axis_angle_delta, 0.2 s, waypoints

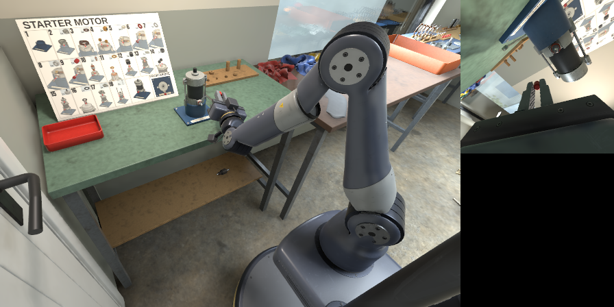R 604 116 951, 96 -28 6, 24 90 36, 13. Base. Camera 2 481 1353, 59 -43 -69, -51 -85 9

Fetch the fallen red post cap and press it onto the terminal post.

position: -1.3 4.3 -2.0; rotation: -0.77 0.25 0.59 18.6; gripper: 0.8
base: 0.0 0.0 0.0
